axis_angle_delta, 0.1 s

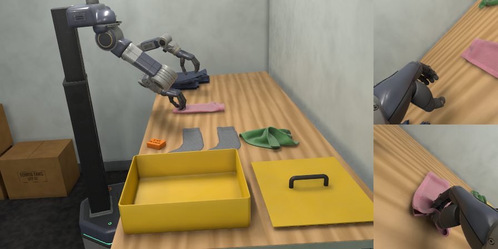R 400 -66 21, 26 -8 -96, 92 -28 27, 3, tips 16 40 123, 22 58 125, 4 59 125, -13 54 122, -28 56 110. L 523 129 159, 15 -8 -99, -86 49 -17, 45, tips 15 -17 124, 21 -77 126, 4 -77 125, -12 -77 122, -28 -79 109. Base. Camera 53 -1817 639, 19 91 -38, 97 -24 -8

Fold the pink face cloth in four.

right position: 0.5 -0.2 1.1; rotation: -0.34 0.44 -0.83 0.1; gripper: 0.0; thumb: 0.1 1.4 -0.6; index: -0.1 -1.1 -0.4; middle: 0.1 -0.5 -0.2; ring: 0.0 -0.1 0.0; little: 0.0 0.0 0.0
left position: 0.0 0.0 0.0; gripper: 4.5; thumb: 0.0 0.0 0.0; index: 0.0 0.0 0.0; middle: 0.0 0.0 0.0; ring: 0.0 0.0 0.0; little: 0.0 0.0 0.0
base: 0.0 0.0 0.0
